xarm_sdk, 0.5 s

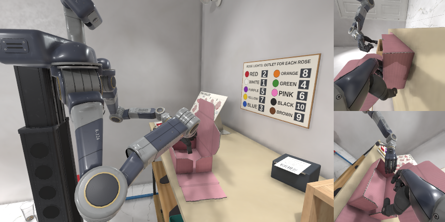R 446 -84 110, 30 25 -92, 11 95 29, 29, tips 16 16 107, 16 77 108, 6 44 75, -10 41 66, -21 39 60. L 503 116 57, 73 -30 -62, 25 95 -17, 47, tips 15 -16 125, 21 -79 126, 4 -78 125, -13 -78 121, -27 -80 109. Base. Camera 229 -733 414, 19 96 -21, 98 -20 -2
right.set_servo_cartesian([446.5, -84.2, 110.0, 162.3, 15.0, 168.6])
right.set_gripper_position(259)
right.move_thumb(15.7, 16.3, 106.8)
right.move_index(15.9, 77.4, 107.8)
right.move_middle(5.9, 43.6, 74.5)
right.move_ring(-9.7, 40.6, 66.1)
right.move_little(-21.0, 39.4, 59.8)
left.set_servo_cartesian([503.4, 116.1, 57.1, -164.6, 50.1, 177.2])
left.set_gripper_position(420)
left.move_thumb(14.6, -15.9, 124.5)
left.move_index(21.4, -79.1, 125.5)
left.move_middle(3.8, -77.6, 125.3)
left.move_ring(-12.5, -77.9, 121.3)
left.move_little(-27.5, -80.1, 109.2)
base.move(0.0, 0.0, 0.0)

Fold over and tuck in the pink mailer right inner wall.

right.set_servo_cartesian([469.9, -209.4, 94.0, 165.8, 8.8, 174.8])
right.set_gripper_position(258)
right.move_thumb(15.3, 16.4, 106.8)
right.move_index(15.8, 77.2, 107.7)
right.move_middle(5.8, 43.6, 74.4)
right.move_little(-21.7, 39.5, 59.3)
left.set_servo_cartesian([492.0, 110.7, 107.7, -170.7, 34.4, 177.0])
left.set_gripper_position(414)
left.move_thumb(14.8, -16.0, 124.6)
left.move_index(21.3, -78.5, 125.6)
left.move_middle(3.8, -77.7, 125.3)
left.move_ring(-12.5, -77.9, 121.2)
left.move_little(-27.7, -80.1, 109.5)
base.move(0.0, 0.1, 0.0)
